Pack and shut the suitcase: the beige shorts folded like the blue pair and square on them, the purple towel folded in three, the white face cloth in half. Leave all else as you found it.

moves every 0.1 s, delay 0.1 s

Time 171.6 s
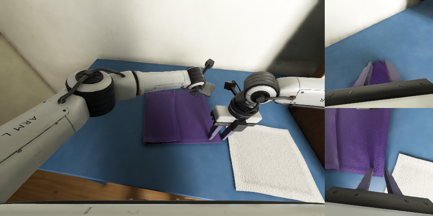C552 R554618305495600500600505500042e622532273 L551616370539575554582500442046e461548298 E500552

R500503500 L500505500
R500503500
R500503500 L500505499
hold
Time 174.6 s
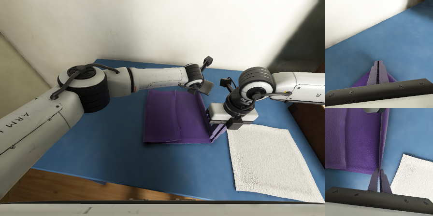C552 R547612305495600500600505500007e619530276 L547611370538575554582500442004e456545300 E500552

R483479500499500502500 L484480501
R483480500499500502500 L484480501
R482480499500500502500 L483480500
R481482499500500502500 L482482500
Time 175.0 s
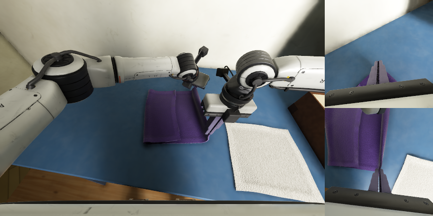C552 R540603305492600500600508500004e615527280 L540602370538575554582500442004e447540302 E500552

R480484500499500502500 L480483500
R478485501499500503500e486491511 L479485500
R477486500e486490511 L478486501
R477489500500500502500e485492511 L479489500
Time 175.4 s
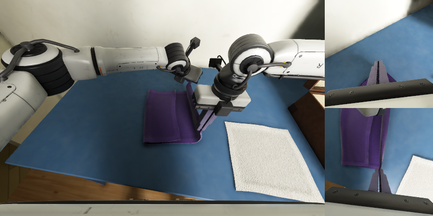C552 R530596305490599499599510501004e609523285 L531596370538575554582500442004e437536303 E500552

R479492500 L480491500
R484494500500500502500 L485494500
R490496500 L491496500
R495498500 L496498500
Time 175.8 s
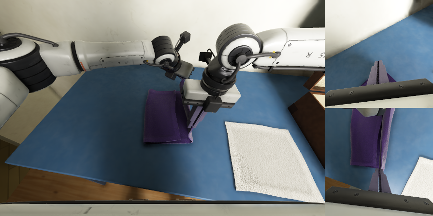C552 R523593305488599499599512501004e604521288 L524592369538575554582500442004e430534302 E500552

hold
hold
hold
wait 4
R495503500 L495503500
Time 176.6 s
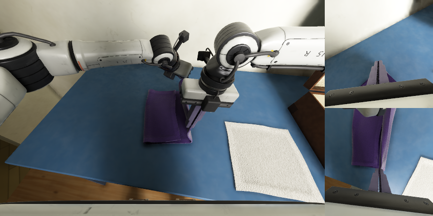C552 R522593305487599499599513501004e604521289 L524592369538575554582500442004e430534302 E500552

R489506500500501501500 L489505500
R483509500 L484508501
R480511500501500502500 L481511501
R479513500501500503500 L480513500e484503497
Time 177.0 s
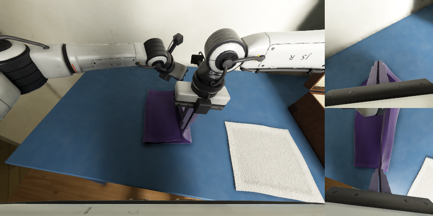C552 R516596305486599500599514500004e599523292 L518595370538575554582500442004e424535301 E500552

R480514500500500503500 L482513500
R481515500500500503500 L484513500
R481516500500500503500 L484516500
R482517500500500503500 L484517500
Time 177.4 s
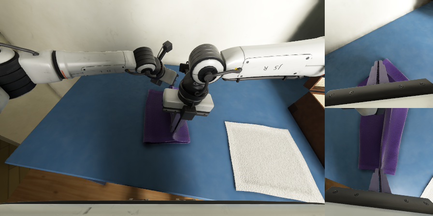C552 R507603305482598500598518500004e593527296 L510602369538575554582500442004e418538300 E500552

R482517500 L484516500
R483516500500500502500 L486515500
R485514500 L486514500
R489510499 L489511501
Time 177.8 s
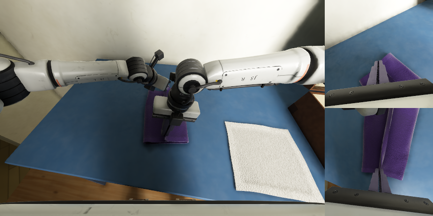C552 R500610305480598499598520500004e587531299 L503608369538575554582500442004e413541298 E500552

R493506500 L493507501
R497503500 L497504500
hold
hold
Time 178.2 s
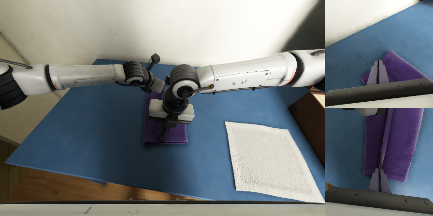C552 R498612305480598500598520500004e585532299 L501610369538575554582500442004e412542297 E500552

hold
R497500500 L497499500500500499500
R494500500500500501500 L494499500
R491500500500500503500 L492500500
R490500500500500503500 L491500500
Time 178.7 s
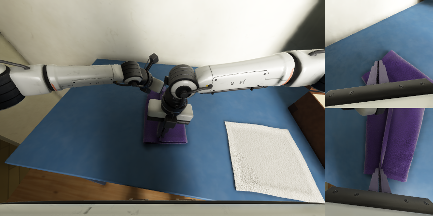C552 R496612305479598500598521500004e584533300 L500610369539574554582500442004e409542296 E500552

R490500500500500503500 L490500500e492495497
R490499500501500503500 L490499501
R492499500 L493499501
R495500500500500502500 L495500500
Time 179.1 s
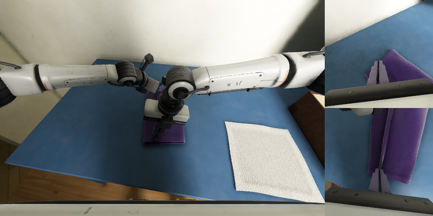C552 R492612305475597500597525500004e582534300 L495610370539574554582500442004e406541295 E500552

L498500500501500500500
L500500500
hold
hold
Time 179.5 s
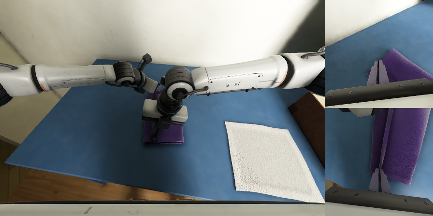C552 R491612305474597500597526500004e582534300 L495610369539574555582500442004e406541295 E500552

R500500500500500500540 L500500500500500500540
R500500500500500500540 L500500500500500500540
R500500500500500500540 L500500500500500500540
R500500500500500500540 L500500500500500500540
R500500500500500500540 L500500500500500500535
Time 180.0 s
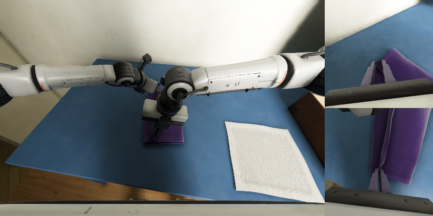C552 R491612305474597500597526500025e582534300 L494610369539574555582500442044e406541295 E500552

R500500500500500500534
hold
hold
hold
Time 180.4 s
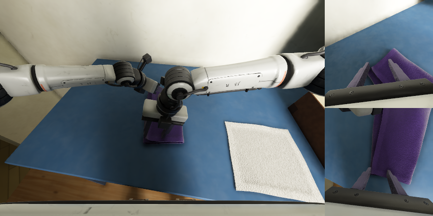C552 R491612305474597500597526500070e582534300 L494610369539574555582500442070e406541295 E500552

hold
R497499500 L496501500
R491496501500500501500 L489501499500500500503
R483495501500500503504 L481501499499500500504
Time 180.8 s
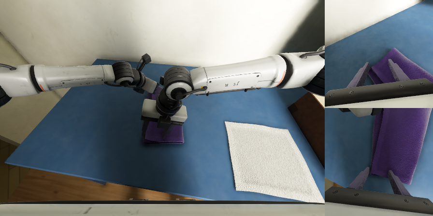C552 R489611305474596500596526500070e581534301 L492610369539574555582500442070e404541294 E500552

R477495501500499504500e487499504 L474500499
R475495502500499505500 L470499498
R476496502500500505500 L469499498
R482493502500500505500 L471496497
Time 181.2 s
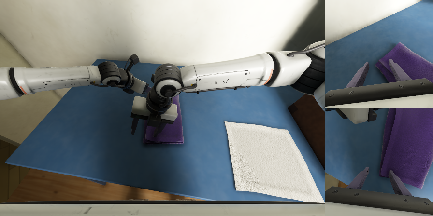C552 R479609306467594500594533501074e575535302 L480610369539574554582500442074e395540289 E500552

R491486501500500503500 L474489495
R498480501500500502500 L476483493
R501477501 L479481492
R502479502 L480481490e483487485
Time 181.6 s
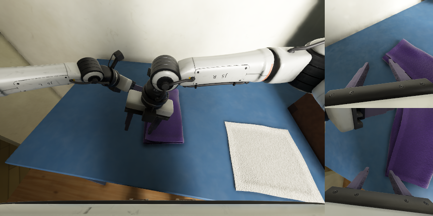C552 R477601306464593500593536501074e576532302 L469604366539574554582500442074e386537282 E500552

R503483501500500498500 L480480488e482487483
R507486501500500496500e497493500 L480482486e482490481
R511487502500500496500e500490499 L480484485
R515489503500500496500e507486497 L481484484
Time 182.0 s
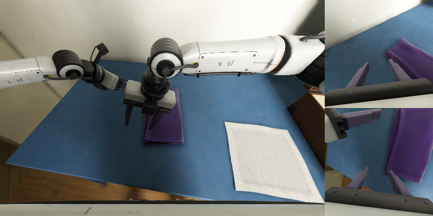C552 R480595307468595500595532501074e576528302 L460596359539574554582500442074e378532273 E500552

R518490502500500496500e507489497 L482483483
R520492501499500496500e509494497 L483485482
R521494502500500496500 L485486482
R519497502500500497500 L488490484
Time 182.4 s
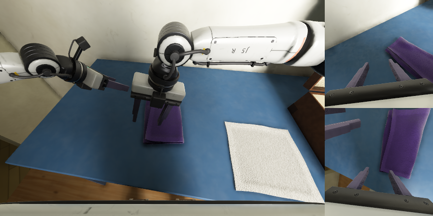C552 R488591308474596500596526501074e581524300 L452589352539574555582500442074e372530263 E500552

R513499501500500498500 L491493489
R507500501 L495496494
R503500501
hold
